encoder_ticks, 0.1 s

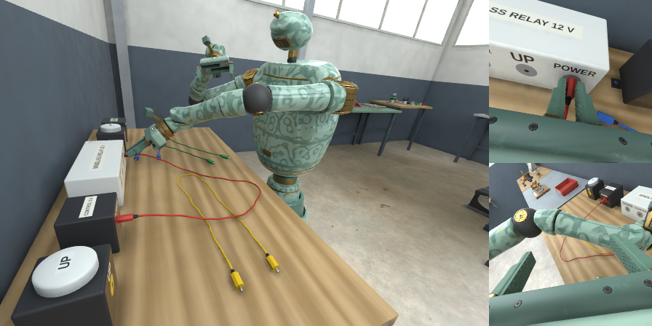R joints 64 38 -18 144 -130 96 8, 395 -78 320, 44 81 -39, 81 -54 -22, 110. L joints 99 -9 -116 57 -155 55 76, 698 -98 59, 82 -16 -56, -19 -98 0, 14. Torso joints 279. Base. Camera 821 693 369, -56 -72 -40, -81 58 10
2780,2477,1843,3681,574,3135,2138,110,3172,1941,724,2698,288,2679,2909,14,279,0,0,2048

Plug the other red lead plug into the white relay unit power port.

2780,2477,1843,3681,574,3135,2138,110,3173,1941,724,2700,288,2681,2909,26,279,0,0,2048
